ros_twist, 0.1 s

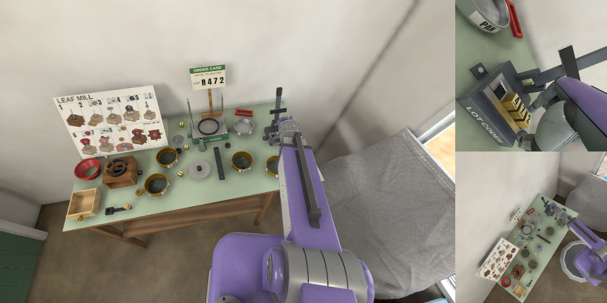R 681 -76 61, 16 -45 -88, 96 27 4, 13, tips 15 25 122, 15 74 123, 7 32 72, -8 29 67, -17 31 58. Base. Camera 27 176 842, 55 4 -83, 7 -100 0

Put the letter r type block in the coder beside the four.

twist: {linear: {x: -0.004, y: -0.023, z: 0.075}, angular: {x: -0.60, y: 0.14, z: 0.46}}
gripper: {position: 0.025}
thumb: {thumb_x: 0.000, thumb_y: 0.000, thumb_z: 0.000}
index: {index_x: 0.000, index_y: 0.000, index_z: 0.000}
middle: {middle_x: 0.000, middle_y: 0.007, middle_z: 0.021}
ring: {ring_x: 0.000, ring_y: 0.000, ring_z: 0.000}
little: {little_x: -0.006, little_y: 0.004, little_z: 0.011}
cmd_vel: {linear: {x: 0.000, y: 0.000}, angular: {z: 0.00}}
